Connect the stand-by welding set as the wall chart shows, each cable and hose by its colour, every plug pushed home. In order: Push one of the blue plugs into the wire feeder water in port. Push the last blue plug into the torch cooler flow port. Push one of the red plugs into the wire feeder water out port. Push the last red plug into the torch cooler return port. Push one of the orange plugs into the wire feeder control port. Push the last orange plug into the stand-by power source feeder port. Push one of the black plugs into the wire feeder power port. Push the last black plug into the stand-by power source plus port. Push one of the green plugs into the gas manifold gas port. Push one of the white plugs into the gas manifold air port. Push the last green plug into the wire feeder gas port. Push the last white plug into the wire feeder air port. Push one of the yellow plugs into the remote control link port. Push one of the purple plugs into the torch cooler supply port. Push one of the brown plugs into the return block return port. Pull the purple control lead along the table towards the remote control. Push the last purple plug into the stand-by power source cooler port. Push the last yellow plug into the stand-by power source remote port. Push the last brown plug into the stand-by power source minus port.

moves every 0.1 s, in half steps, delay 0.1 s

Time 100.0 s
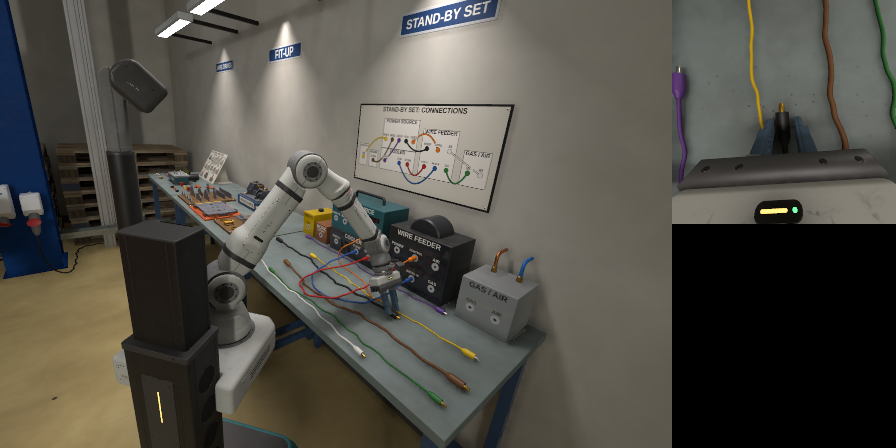C518 R557654472528589464421500439024e481536467

R502506504
hold
hold
R500500500500500500475
hold
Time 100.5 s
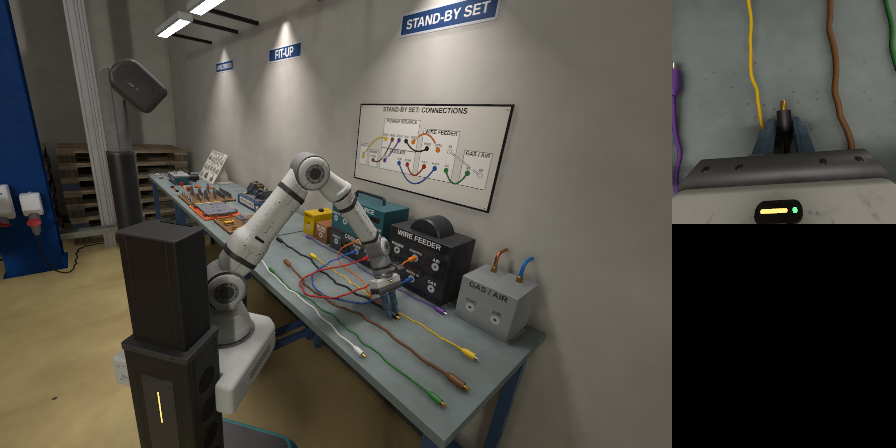C518 R558655472528589465421500439024e482537467

hold
hold
R500496500
R500484500
R500466500497500498500
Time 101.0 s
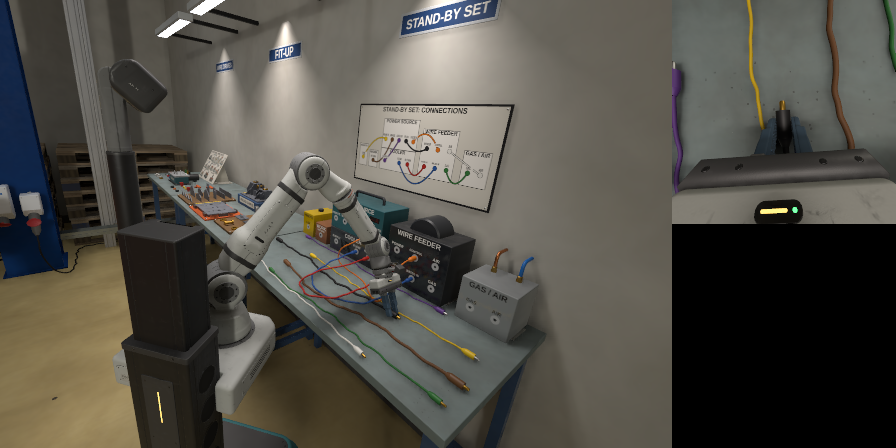C518 R558654472528589465421500439020e481536467

R501440498488500492500
R501420498481500485500
R502414497474500481500
R506412494471500479500
R507410493471500479500
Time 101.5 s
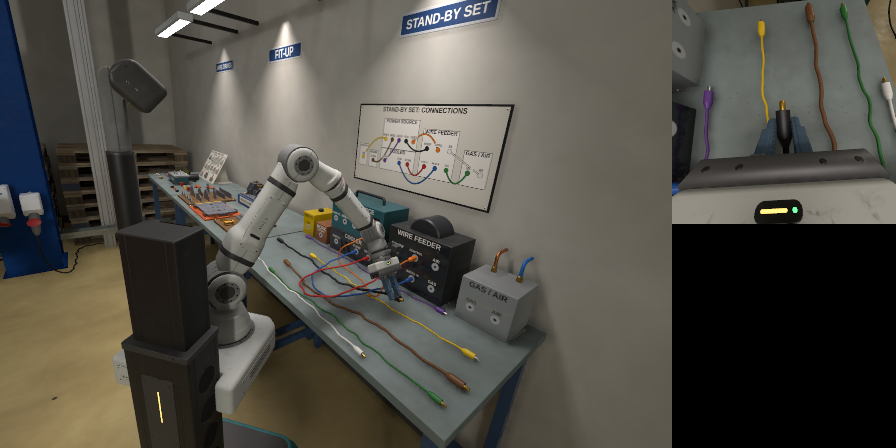C518 R558634471539577450421500439020e471531467

R507410493474498478500
R504418498482492483500
R501430506490484493500
R496442517499474502500
R494454532504468505500
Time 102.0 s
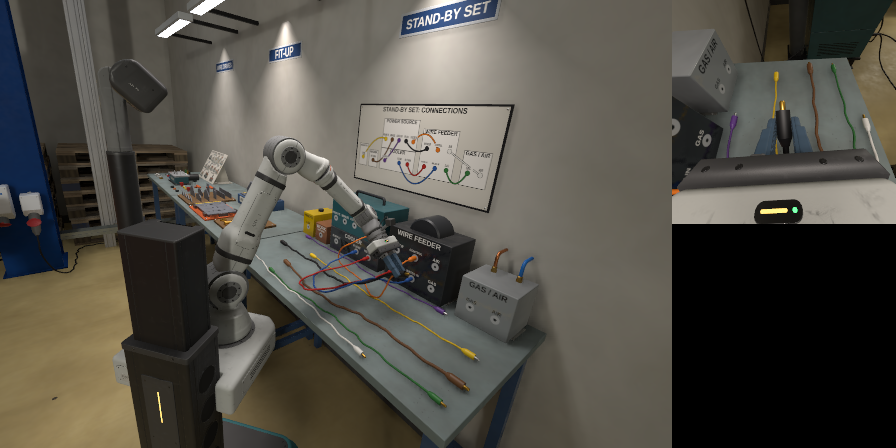C518 R559614472553565446429500430020e461525464

R490464541506466506500
R491472547506464509500
R491480547506464509500
R491488547506464509500
R490494548504464508500
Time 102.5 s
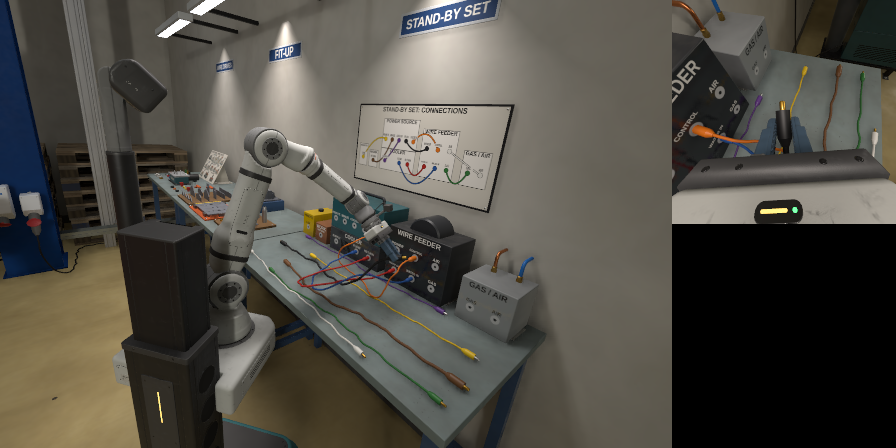C518 R557607484563571469456500410020e451521459

R490498548503466509500
R491504547503466509500
R494508546503464509500
R494510546501464510500
R494512546501464510500
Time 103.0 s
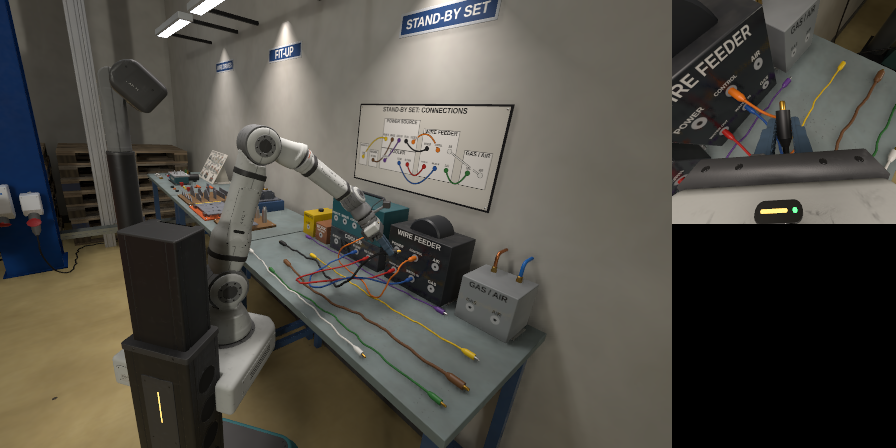C518 R554608497564576491488499401020e448520457

R495516544501464510500
R496518543501466510500
R498518544501466510500
R499520545500464512500
R502520544499464509500
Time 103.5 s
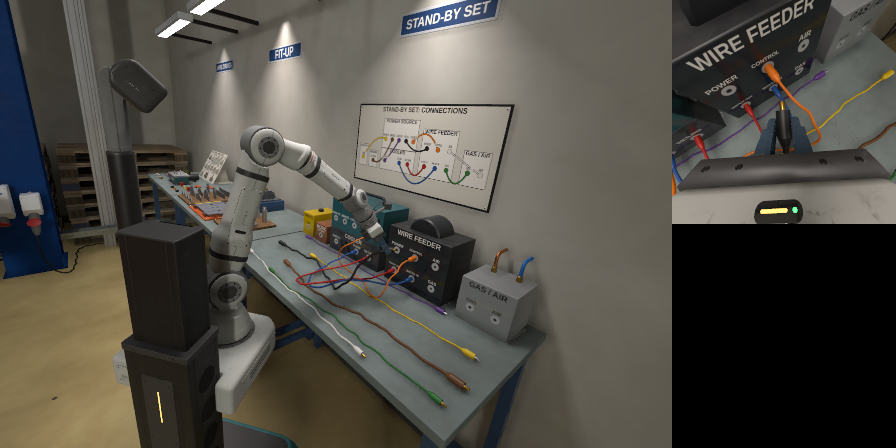C518 R554613509557582512521500402020e451521459

R504522545497464508500
R505524547496464509500
R509524549496464509500
R514524548497466508500
R516524544497468508500
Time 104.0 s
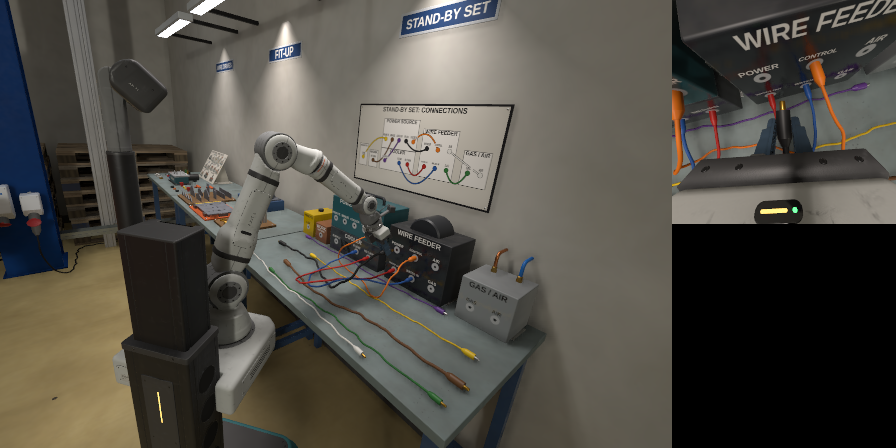C518 R556619522544586526551500414020e460525464

R515518532497476505500
R513512520498484503500
R506504509
R502500504
hold
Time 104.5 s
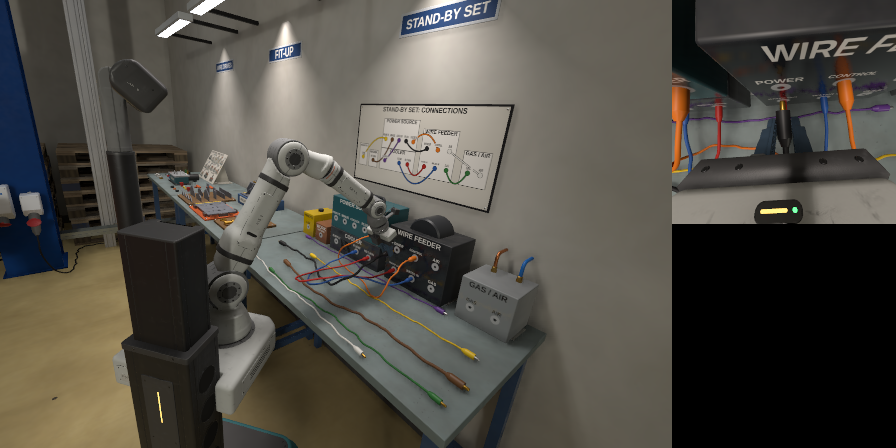C518 R559622527538587530562500421020e466528467

hold
hold
R504500501
R507500504499498502500
R508500505
R508498505
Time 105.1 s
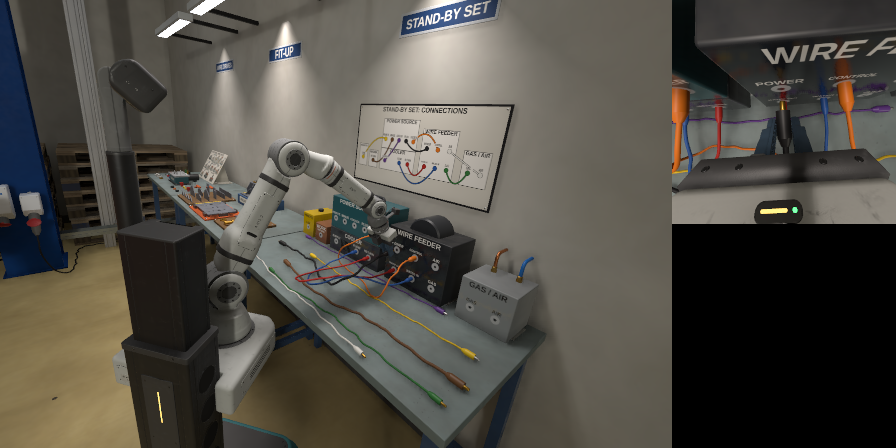C518 R560622528537588530563500422020e467529468

R508498505
R508498505
R508498505
R508498505
R507500507
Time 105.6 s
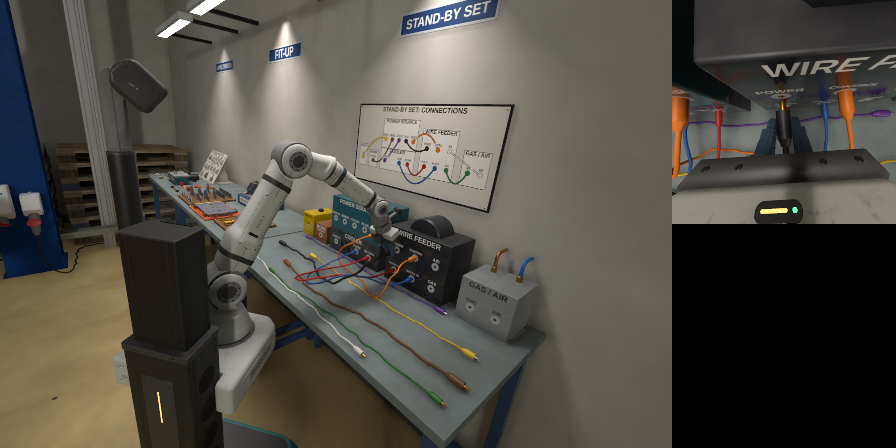C518 R562622529537588530563500422020e469530469

R509500508
R509500508
R510500507
R510502507
R512502508
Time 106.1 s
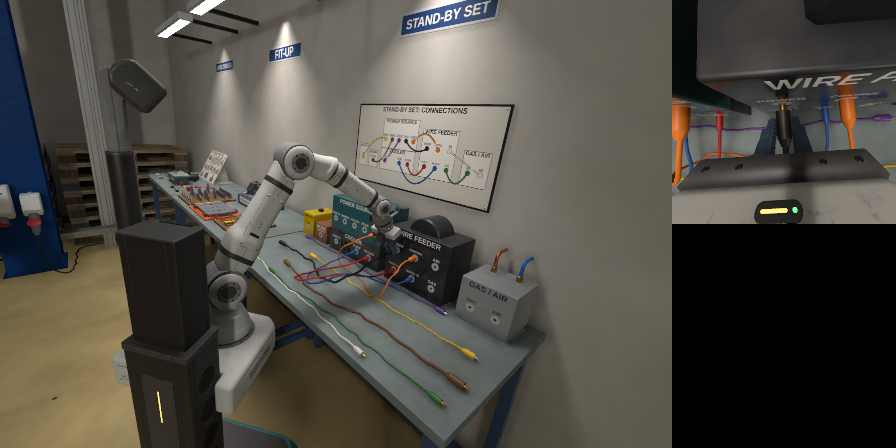C518 R564622531537588530563500422020e471531470

R513502509498500499500
R513502509
R515502510
R518502512
R518502512
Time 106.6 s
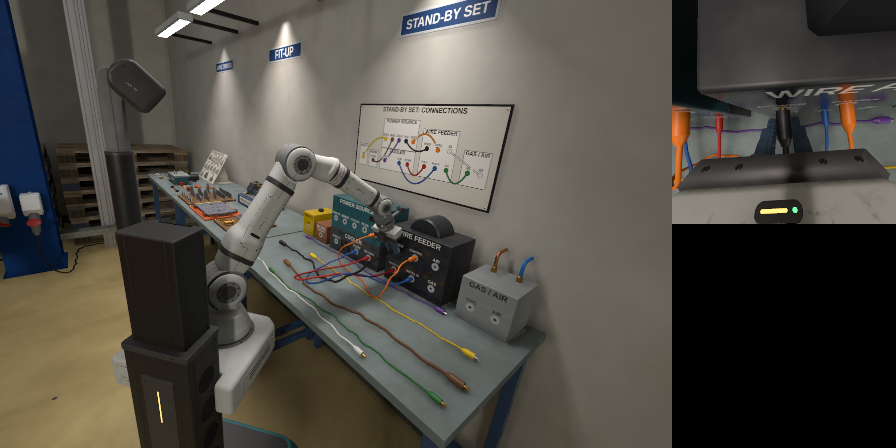C518 R565622532537588529563499422020e472532471

R518502512
R522504514
R503504502500500500500
R505504503501500498500
hold
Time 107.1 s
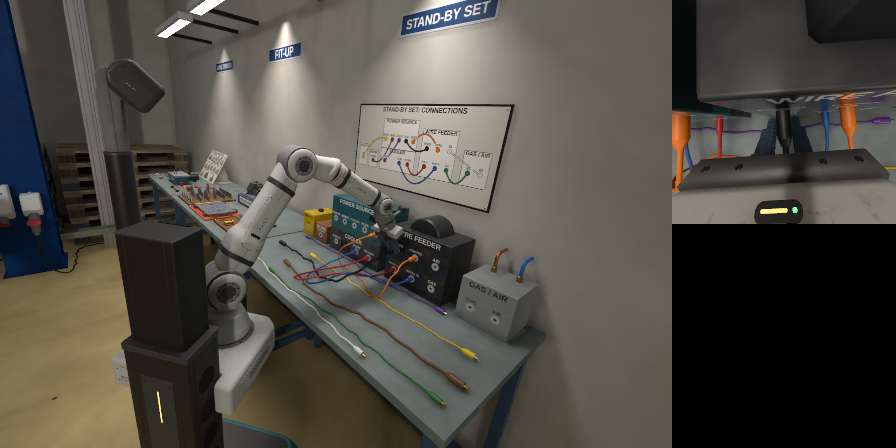C518 R566622532536589529563500422020e472532471

hold
hold
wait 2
R502500501500500500500
hold
hold
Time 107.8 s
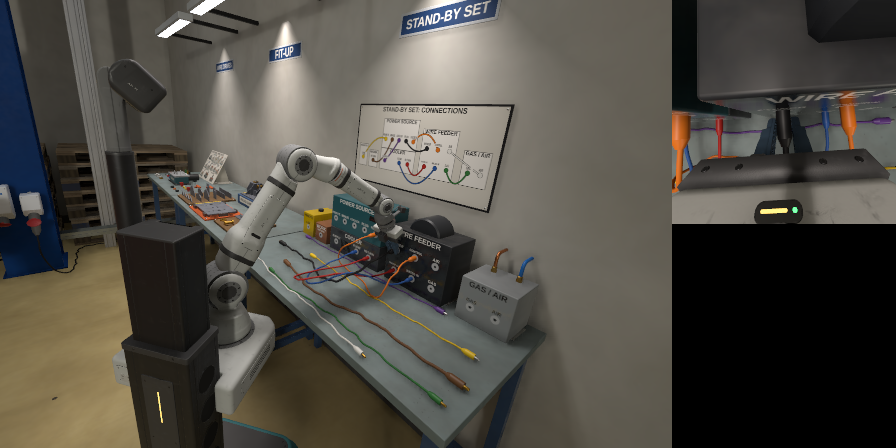C518 R566622532536589529563500422020e472532471

hold
R500500500
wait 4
R500500500500500500514
hold
hold
hold
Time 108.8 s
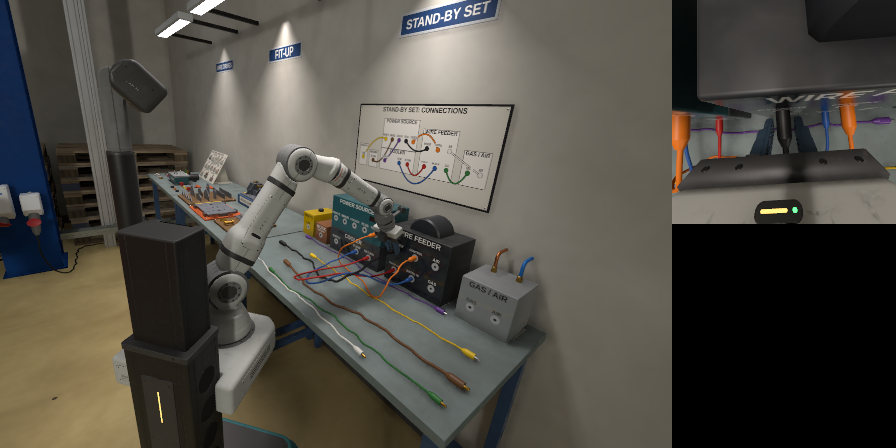C518 R566622532536589529563500422034e472532471

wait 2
R498492499501500498500
R494480494
R484466492501496498503
R469454492501492498500
R448454506500486500500
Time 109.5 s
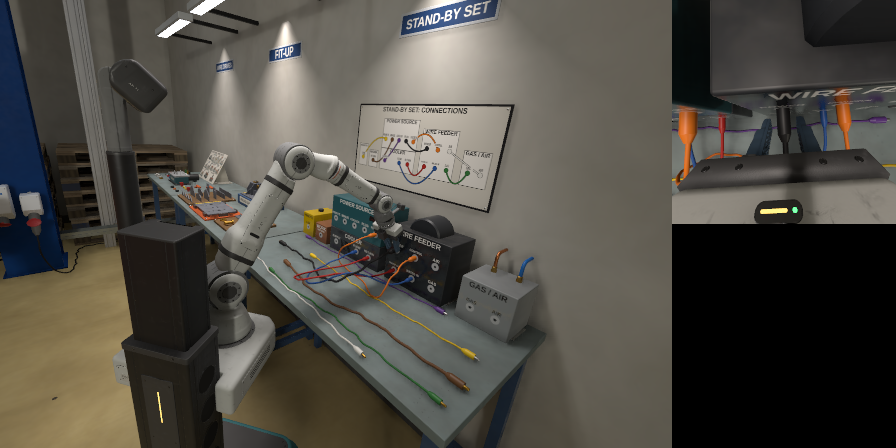C518 R563617531537588530564499423037e467529468

R424466529500480500500
R412482547500476500500
R409492555500472500500
R409498558499472502500
R410502561499470502500
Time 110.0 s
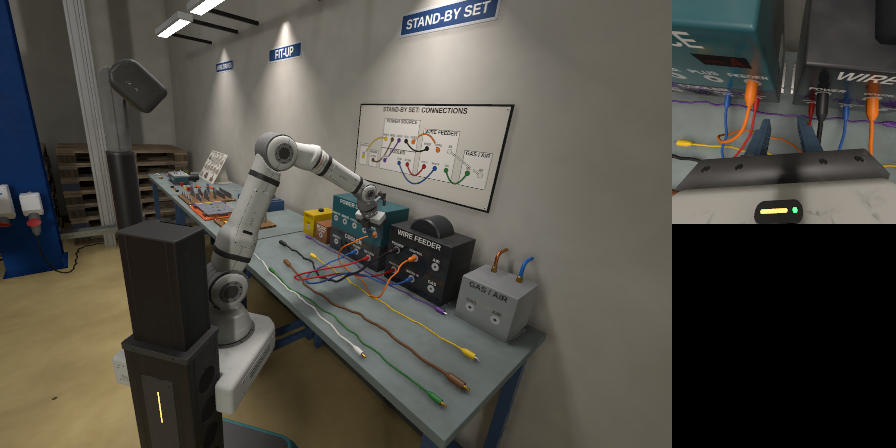C518 R542610541530588537579499438037e455524467

R411506563500468500500
R413508563502468501500
R415512564502468501500
R417514565500468500500
R414516566500466500500
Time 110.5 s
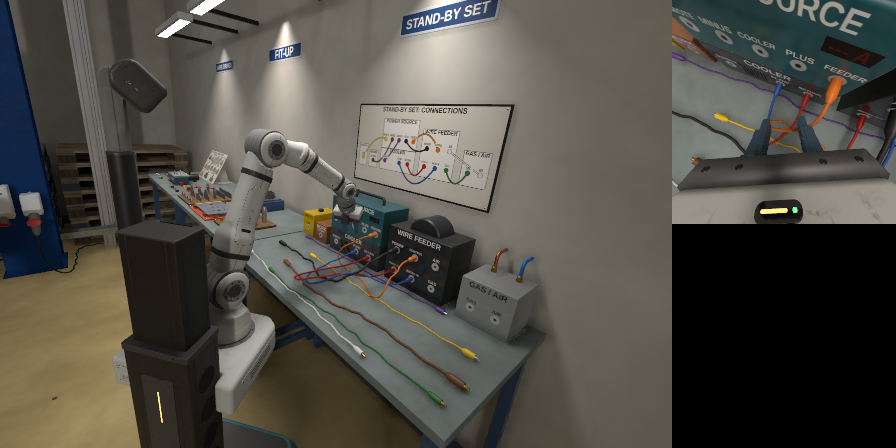C518 R518612558519588544593499463037e450523470

R414518566499466502500
R417520565499466502500
R417522565502466501500
R418524563502466501500
R417526561500466500500
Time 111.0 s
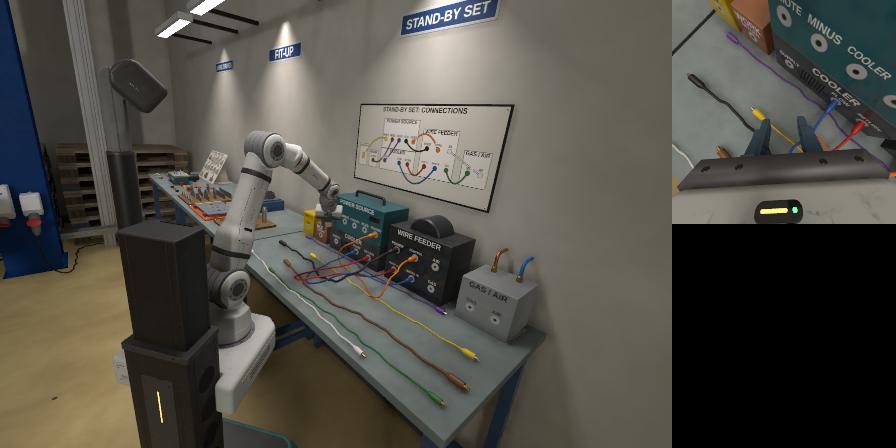C518 R495618576504588547600498494037e448526479

R417530561500466500500
R416530562502468501500
R416530562500468500500
R417532561500468500500
R419532562502468501500
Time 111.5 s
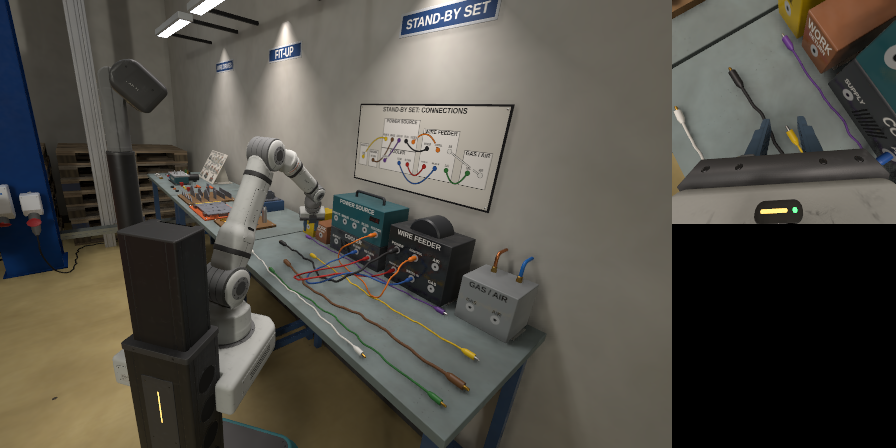C518 R472626593490588546597498525037e446531492

R421532563501470503500
R421534563500470500500
R419538562500472500500
R424540558500474500500
R434540553500478500500
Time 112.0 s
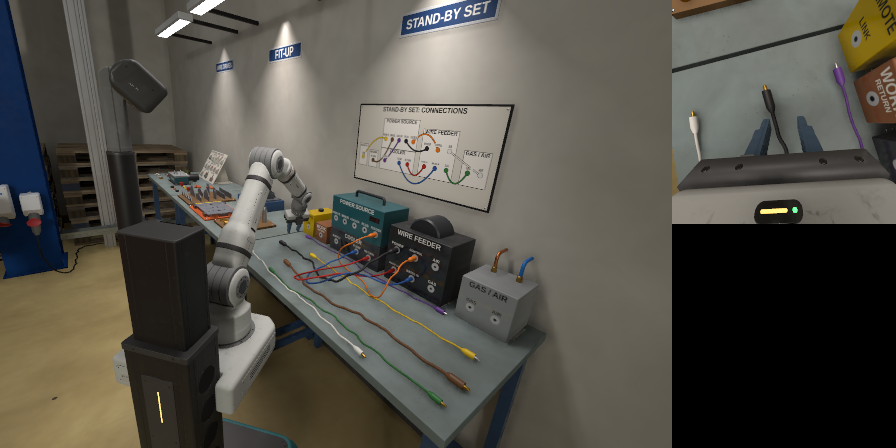C518 R451636610478588541586498551037e442542508

R449534541502484501500
R465528527502488501500
R481518514502492501500
R494508506
hold
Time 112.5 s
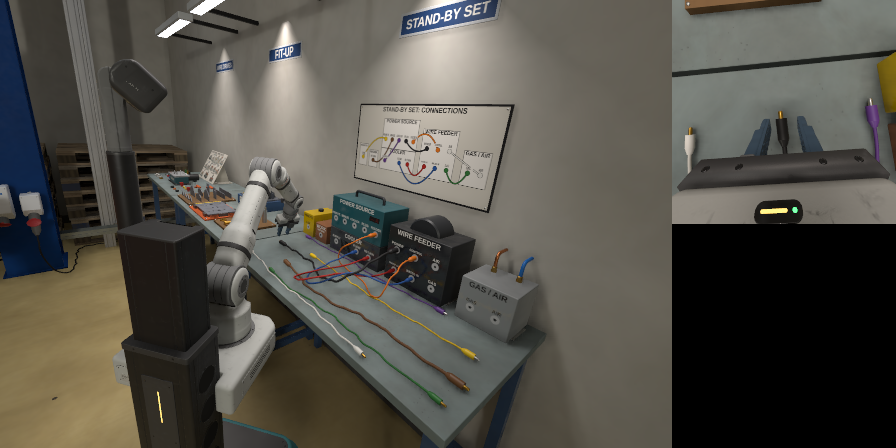C518 R440644618472588538579498561037e441548515

hold
R500500500
R499506497
R500514493499498502500
R501526491501496503500
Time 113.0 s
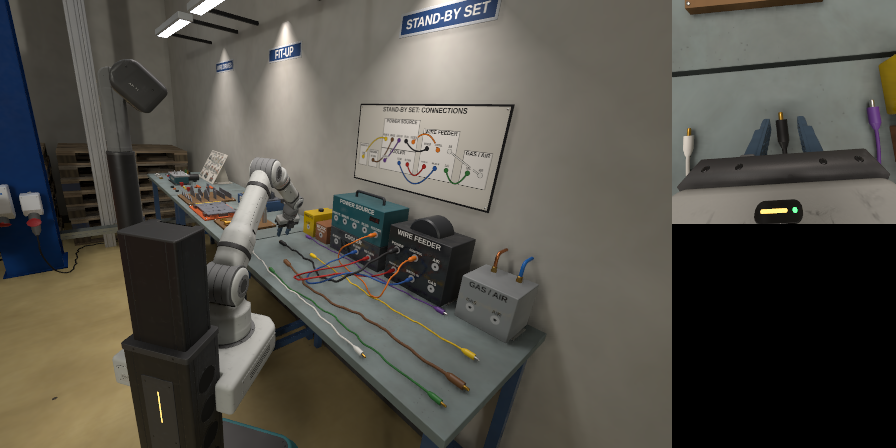C518 R440644618472588538579498561037e441548515

R502536489502494504500
R502538489501496503500
R503536492
R502530494
R502520497
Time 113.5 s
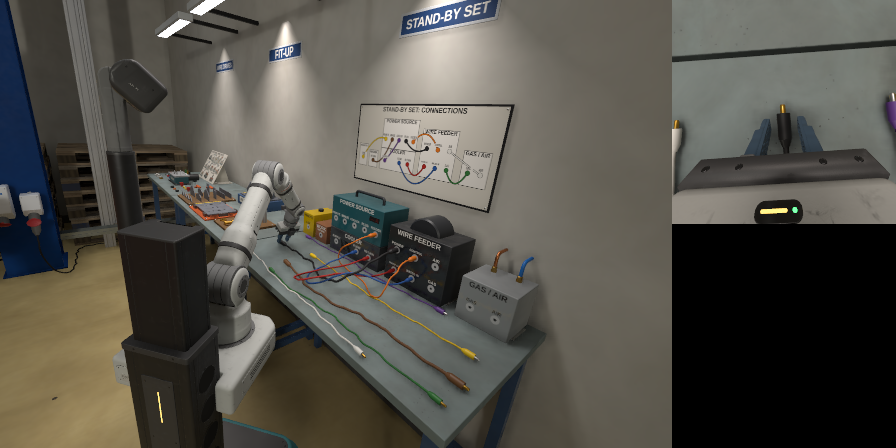C518 R441654615469587538577500564037e443551517

R501510498
hold
hold
R500502500500500500463
hold
hold
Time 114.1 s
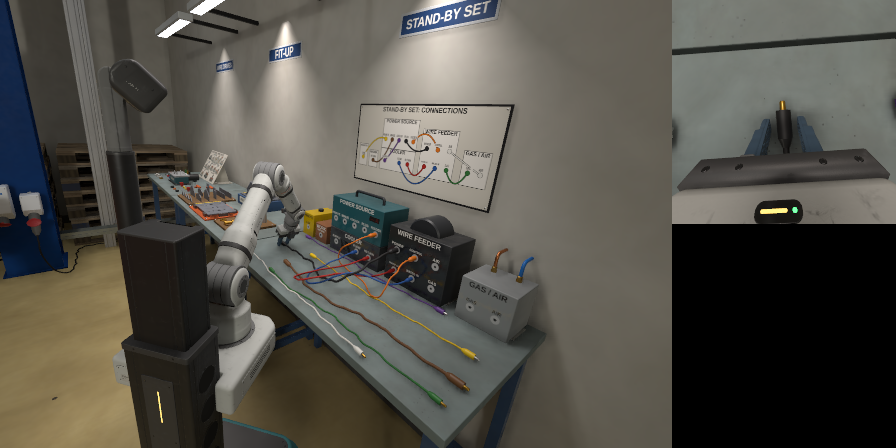C518 R441656615469587538577500563032e443552518

hold
hold
hold
R500498500
R500486500
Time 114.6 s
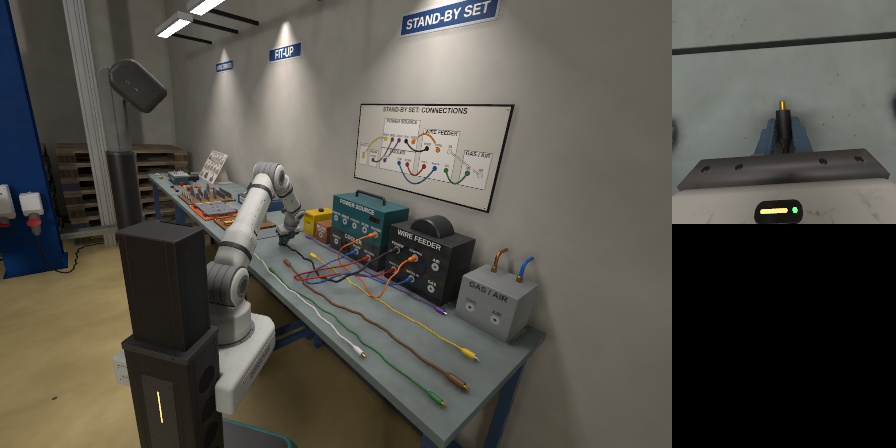C518 R441656615469587538577500563020e443552518

R501468498
R510442492500510500500
R524426482500522500500
R539424466500530500500
R551430455500534500500
